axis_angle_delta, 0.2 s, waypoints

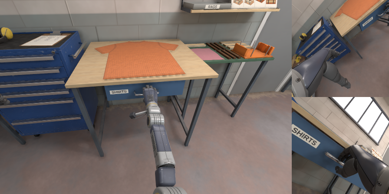R 746 -83 42, 82 1 -58, 58 0 82, 25, tips 15 29 124, 21 67 125, 4 70 125, -12 69 122, -27 72 110. L 434 403 257, 0 0 -100, -100 0 0, 96, tips 15 12 123, 21 -106 124, 4 -106 125, -13 -107 122, -28 -104 102. Base. Head -7 39. Camera 118 -8 537, 77 -9 -63, -12 -99 0

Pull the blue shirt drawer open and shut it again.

right position: -0.1 0.0 0.0; gripper: 1.8; thumb: 0.0 0.2 0.1; index: 0.0 -0.4 0.0; middle: 0.0 -0.6 0.1; ring: 0.0 -0.4 0.0; little: 0.0 -0.6 0.0
left position: 0.0 0.0 0.0; rotation: 0.77 -0.63 0.07 0.1
base: 0.1 0.0 0.0
head: 0.2 0.0
